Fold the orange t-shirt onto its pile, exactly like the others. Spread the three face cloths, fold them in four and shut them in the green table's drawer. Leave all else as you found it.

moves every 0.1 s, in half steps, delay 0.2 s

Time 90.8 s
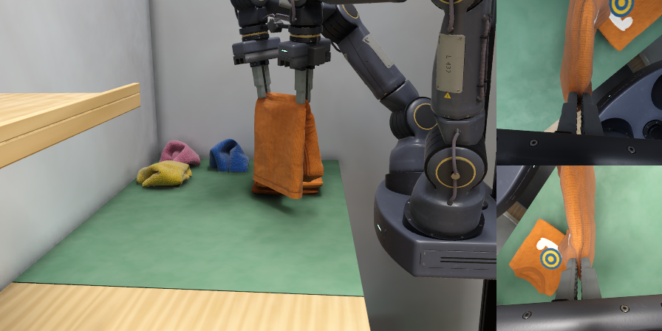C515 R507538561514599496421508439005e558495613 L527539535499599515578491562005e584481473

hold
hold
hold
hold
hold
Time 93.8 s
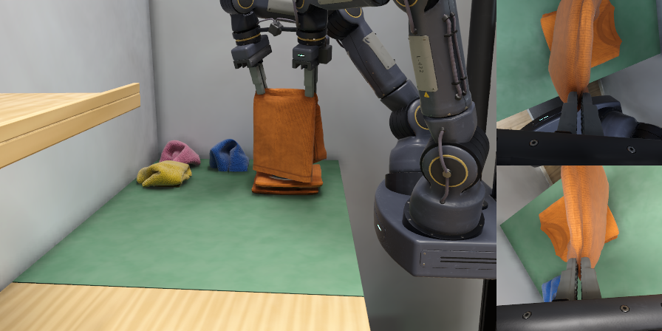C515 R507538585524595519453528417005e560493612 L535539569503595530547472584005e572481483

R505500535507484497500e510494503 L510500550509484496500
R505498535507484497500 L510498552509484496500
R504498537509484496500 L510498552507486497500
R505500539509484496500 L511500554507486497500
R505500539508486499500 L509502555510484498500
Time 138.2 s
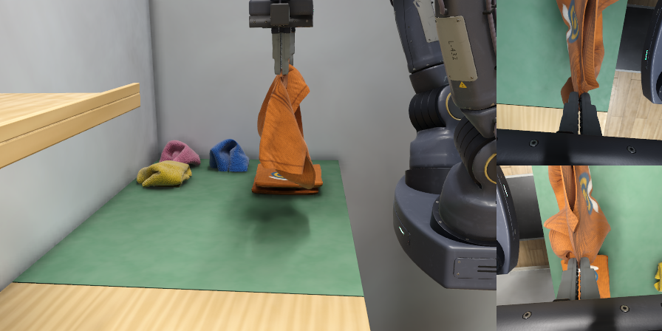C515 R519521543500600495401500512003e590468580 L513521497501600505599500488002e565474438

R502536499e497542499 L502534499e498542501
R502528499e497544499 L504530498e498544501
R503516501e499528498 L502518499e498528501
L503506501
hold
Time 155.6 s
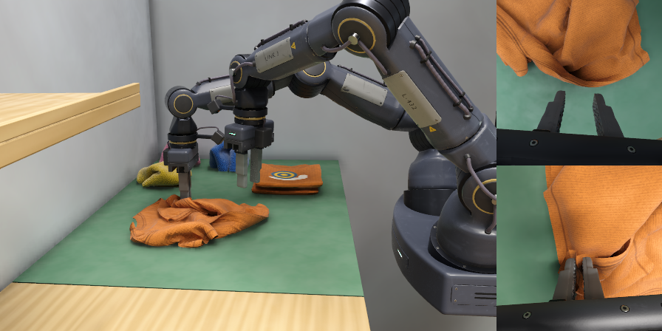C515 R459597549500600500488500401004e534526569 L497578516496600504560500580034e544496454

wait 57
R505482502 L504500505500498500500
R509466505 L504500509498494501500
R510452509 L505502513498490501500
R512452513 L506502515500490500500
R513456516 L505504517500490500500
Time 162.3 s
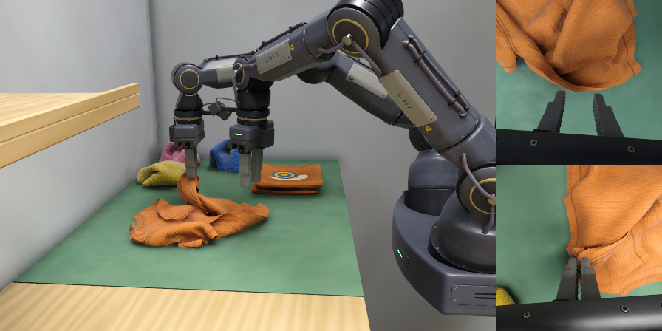C515 R463584554500600500486500401004e539517573 L498580522495600502549500587034e543497459

R534476542500518500500 L511506537500482500500
R535478540500520500500 L511506537500482500500
R536480541500520500500 L511506537500482500500
R534482540500520500500 L510504535500484500500
R530484537500518500500 L508504531501486502500
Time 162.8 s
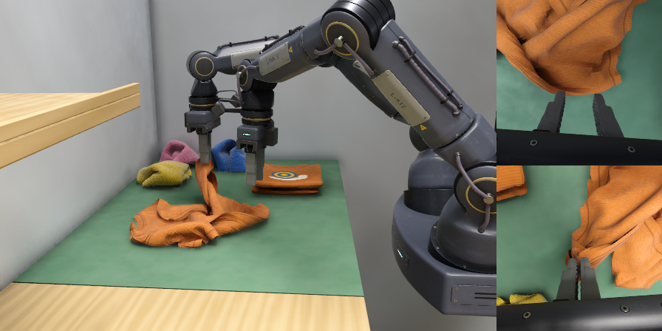C515 R472578564500600501472500404004e548508581 L500582532496600501535500594034e542498467

R528486532499516498500 L509504527501488502500
R523488525500514500500 L506504521500490500500
R518490517500510500500 L504502516500492500500
R509494507
hold
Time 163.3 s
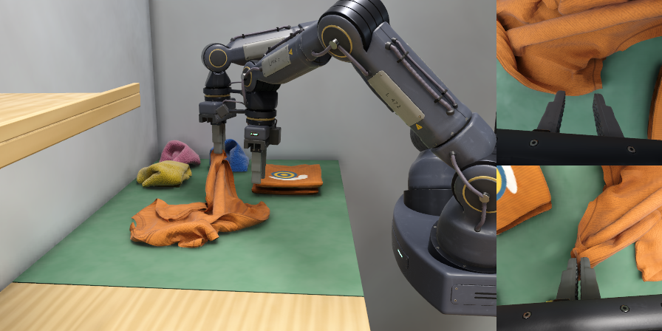C515 R479574574500600500457500410004e556502586 L502583540495600501522501597034e542500475

L502498499
hold
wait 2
L503498497
R501498497 L502498495
hold
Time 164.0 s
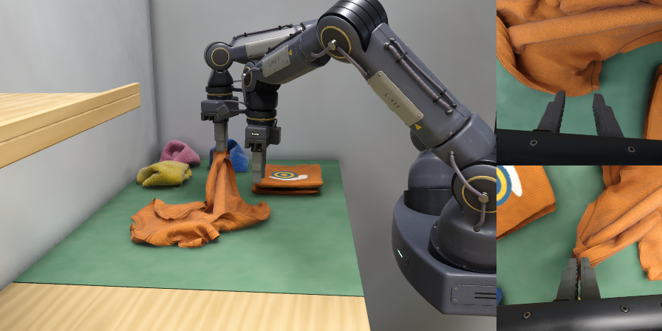C515 R480574575500600500455500411004e556501587 L502583541495600500521501598034e542500476

hold
hold
L503512503501498497500
L504528509500496496500e482522509
L505540511500496494500
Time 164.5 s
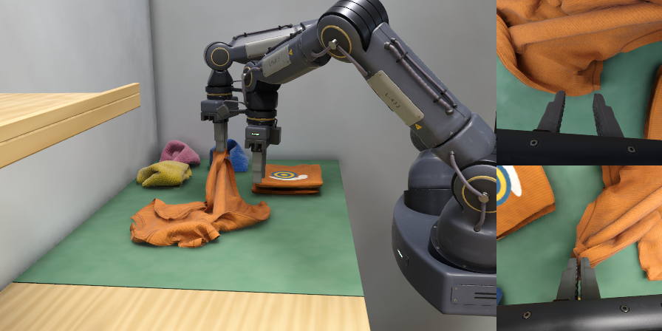C515 R480573575500600500455500411004e556501587 L502584541495600501520500598034e542500475

L505542511500496494500
L504544509
L503544507
L502542506
L502538504
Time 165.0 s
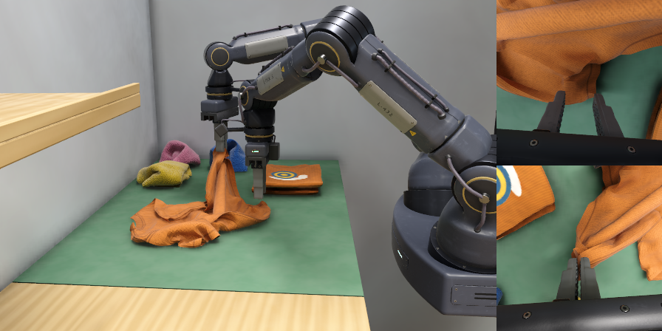C515 R480573575500600500455500411004e556501587 L503595544500600500517500598034e537505479

L502522499
hold
L502498499500498500500
hold
L502500499
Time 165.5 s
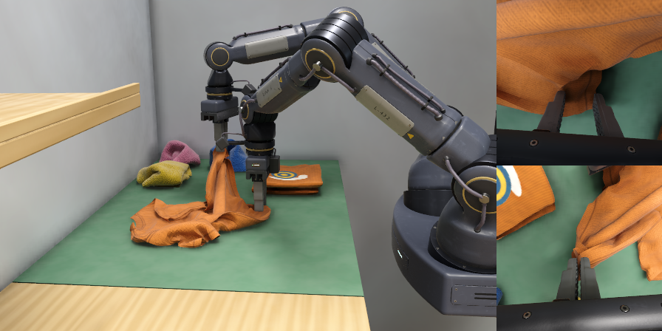C515 R480573575500600500455500411004e556501587 L503601544500600500517500598034e536508481

hold
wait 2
L502502499
L502504499
L501506497
L501506497
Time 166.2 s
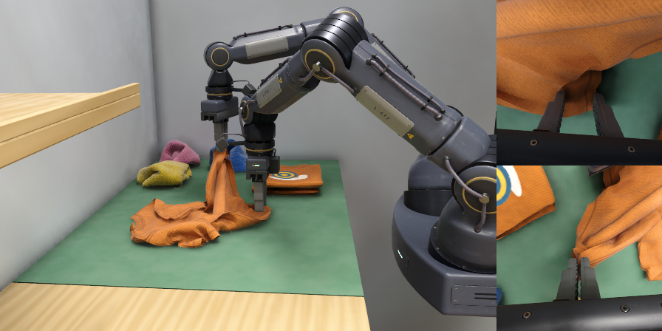C515 R480573575500600500455500411004e556501587 L503602544500600500517500599034e535508482

L501506497
L502506499500500500495
L501506497
hold
L501504497
hold
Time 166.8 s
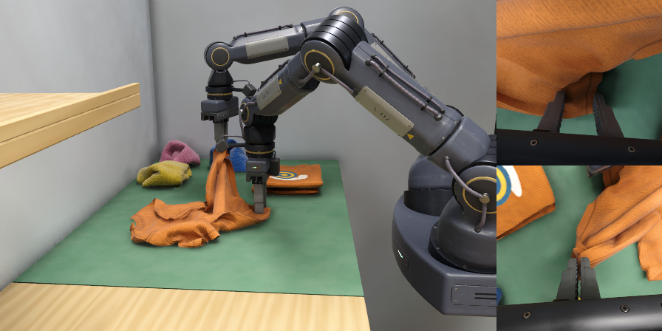C515 R480573575500600500455500411004e556501587 L503603544500600500517500599034e535509482

hold
hold
hold
hold
hold
hold
L501506497
hold
hold
L502504499
hold
hold
hold
hold
hold
hold
L501506497
hold
L501504497
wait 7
L502506499
hold
L501504497
hold
hold
hold
hold
hold
L502506499
hold
L501504497
hold
hold
hold
hold
hold
L502506499
hold
L501504497
L501504497500500500495
hold
hold
hold
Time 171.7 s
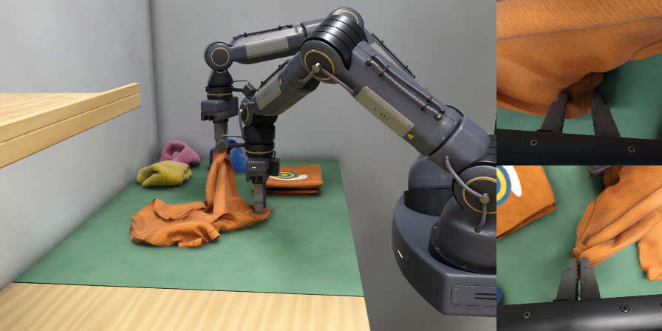C515 R480573575500600500455500411004e556501587 L503603544500600500517500599030e535509482

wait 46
L501506497500500500495
hold
L503504497
hold
hold
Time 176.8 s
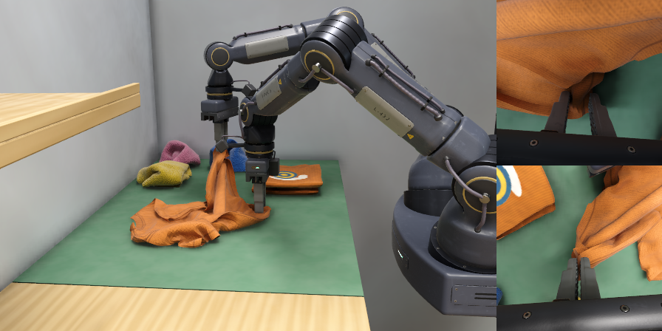C515 R480573575500600500455500411004e556501587 L503603544500600500517500599020e535509482

hold
hold
hold
hold
hold
L501506497
hold
hold
hold
L503504497
hold
hold
hold
hold
hold
hold
L502506499
hold
L503504497
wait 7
L502506499
hold
hold
L503504497
hold
hold
hold
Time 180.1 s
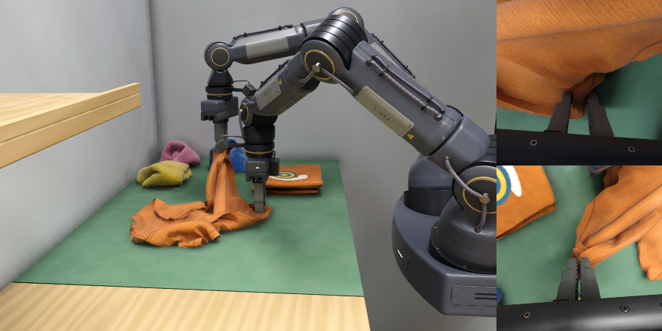C515 R480573575500600500455500411004e556501587 L503603544500600500517500599020e535509482

hold
hold
hold
L502506499
hold
hold
L503504497
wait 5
L501506497500500500495
hold
L503504497
hold
hold
L501504497500500500497
L501504497500500500495
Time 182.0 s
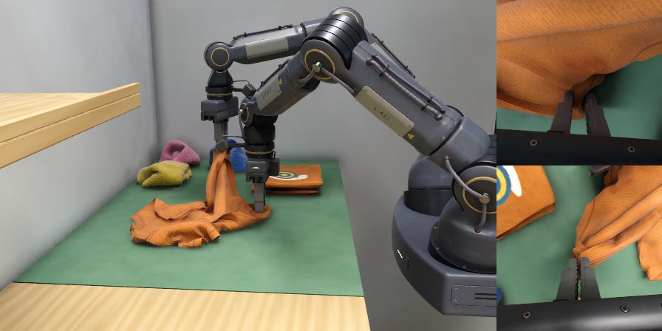C515 R480573575500600500455500411004e556501587 L503603544500600500517500599015e535509482

hold
L503506497500500500497
hold
L503504497
hold
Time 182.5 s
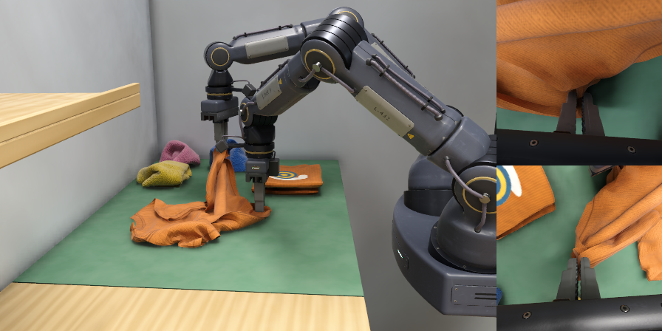C515 R480573575500600500455500411004e556501587 L503603544500600500517500599006e535508481

L503504497500500500495
hold
hold
hold
L503506497
hold
L503504497
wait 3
R501490497500506500500 L503484490499504498500
R500482496500512500500 L504464483499508498500
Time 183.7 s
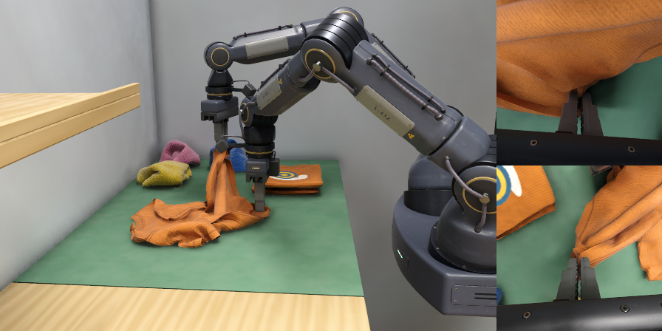C515 R480573575500600500455500411004e556501587 L503603544499600500517500599004e535508481

R502474495500514500500 L503444480500510500500
R504472494501516502500 L502438478500510500500
R502472495501518502500 L501440476499512498500
R501476493500518500500 L498448473499514498500
R500478494500518500500 L494458470498516501500
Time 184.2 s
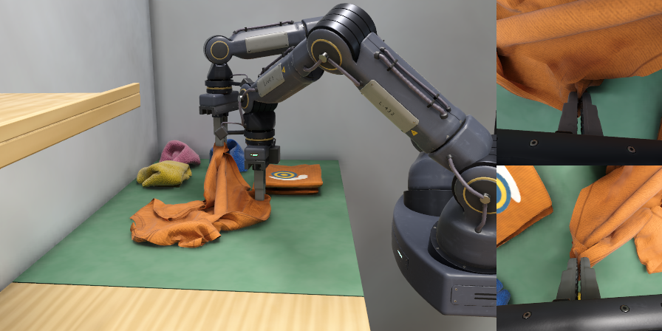C515 R480569574500600500447500415004e557500586 L503593540500600500523500597004e538504476

R500480494500518500500 L492460469496518502500
R500478494499518503500 L488462466496522502500
R499480492497518503500 L485464463496522502500
R499478492497518503500 L482466460497524503500
R499480492497520503500 L481468463497526503500
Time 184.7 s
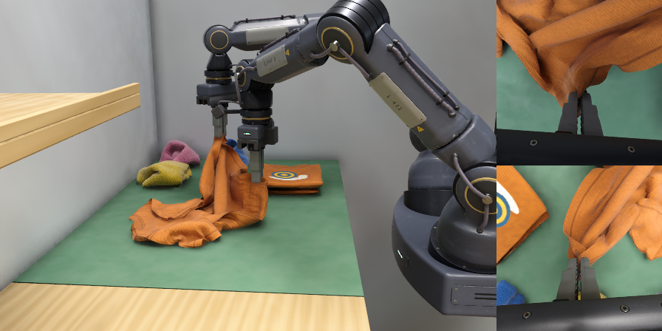C515 R479563573499600500433499426004e558499584 L501581532500600498538502592004e541499469

R499480492497520503500 L477468460495528504500
R499480492498520505500 L475470459495528504500
R499480492496520506500 L475470459494528502500
R496480491496520506500 L475470459495528504500
R496480491496520506500 L473470459495530504500
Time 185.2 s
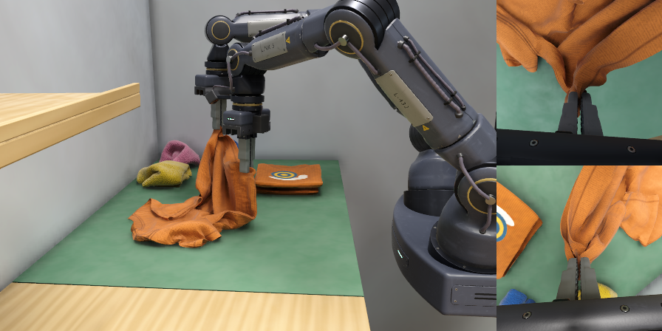C515 R478558571495600497421494439004e559497583 L495573521496600496559506581004e543497462

R496480491496518506500 L473470461495528504500
R497480493498518505500 L472468464495528504500
R497480493498520505500 L473468466495528504500
R496478491498520505500 L472466468496526506500e497502482
R494476491496518506500 L472464468496526506500
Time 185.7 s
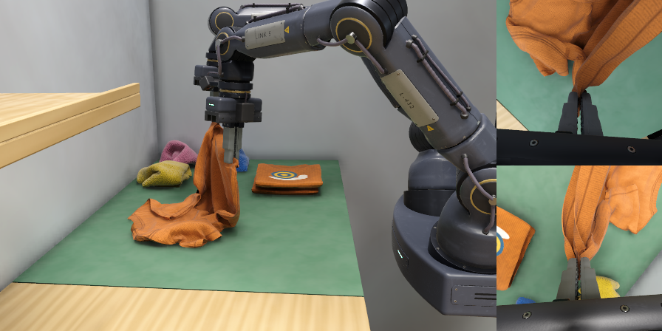C515 R477553568489599495412488454004e561496582 L487565511491599493578511562004e544496457

R491474493497520508500 L468462468496528506500
R489476494499522507500 L465462471497528508500
R486474493499522507500 L460458471497528510500
R484474492499522509500 L459460469497528510500
R483472494500522511500 L458458470497530510500
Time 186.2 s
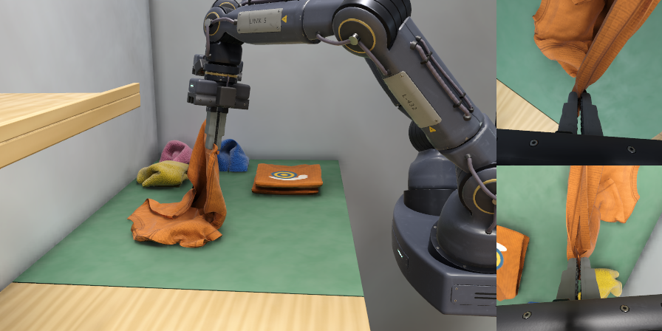C515 R475547566483598495406482472004e563494580 L479555503485599493590517540004e544496453

R482472492499522509500 L456458472497530510500
R483472494499522509500 L455460473497530510500
R481474495499522509500 L457462474499528509500
R483476494499520509500 L460462475499526509500
R483478496501518508500 L462464476499524509500
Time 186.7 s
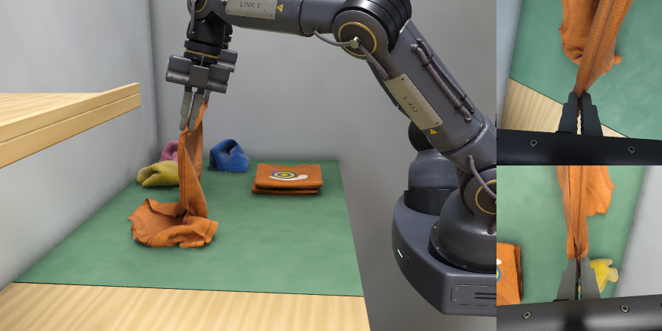C515 R469540564474597499404474492004e562494577 L467545495475597497596525514004e544498451

R486478497501516508500 L466470479499522509500
R488480496501514508500 L469472482499520507500
R490486497500512506500 L477478486499516507500
R493490499500508504500 L483482490498512505500
R498494501501504502500 L493490492
